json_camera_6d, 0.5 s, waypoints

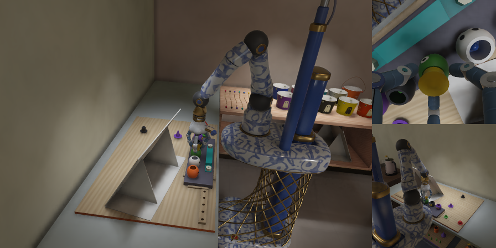R 52 111 1270, -5 88 47, -94 11 -31, 49, tips 0 -33 147, 28 16 147, -28 16 147. Base. Camera 787, 6 -88 -47
{"arm": {"position": [0.052, 0.111, 1.270], "rotation": [0.328, 0.457, -0.827, -0.943, 0.107, -0.314], "gripper": 0.049, "thumb": [0.000, -0.033, 0.147], "index": [0.028, 0.016, 0.147], "middle": [-0.028, 0.016, 0.147]}, "base": [0.000, 0.000, 0.000]}

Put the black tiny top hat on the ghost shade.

{"arm": {"position": [0.034, 0.061, 1.293], "rotation": [0.328, 0.457, -0.827, -0.943, 0.107, -0.315], "gripper": 0.039, "thumb": [0.000, -0.028, 0.147], "index": [0.025, 0.014, 0.147], "middle": [-0.023, 0.013, 0.147]}, "base": [0.000, 0.000, 0.000]}
